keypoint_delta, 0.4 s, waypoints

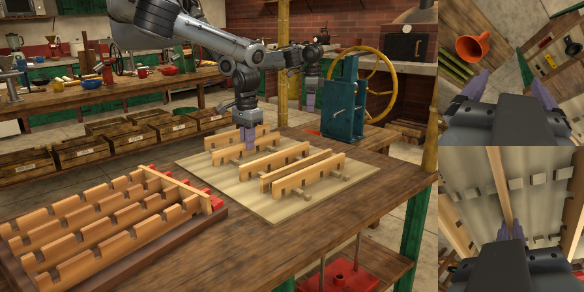R 68 391 997, 0 100 -1, 58 0 -82, 11. L 352 367 1335, 0 100 0, -29 0 -96, 94. Base. Camera 435, -2 36 93, 100 6 0

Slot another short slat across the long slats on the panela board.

R478434470508499495493499511 L500500500 B500500500
